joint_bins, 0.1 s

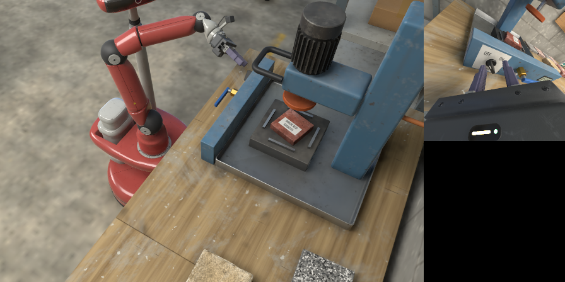R joints -16 -20 27 100 121 -63 28, 411 166 946, 93 -27 -26, -2 -74 68, 36. Torso joints 119. Camera 821 -764 1849, -29 51 -81, 87 50 1

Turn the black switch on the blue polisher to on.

129 130 126 130 126 132 130 82 128
